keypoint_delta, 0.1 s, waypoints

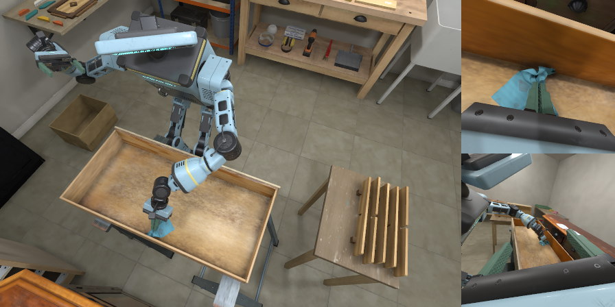R -643 657 764, 74 7 -67, -59 -43 -69, 110. L -307 1043 245, -25 79 -55, -93 -4 37, 3. Base. Camera 1093, 2 86 51, 100 -2 0

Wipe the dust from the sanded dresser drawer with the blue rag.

R500500500499500500499500500 L515502531497502502505502498 B500500500
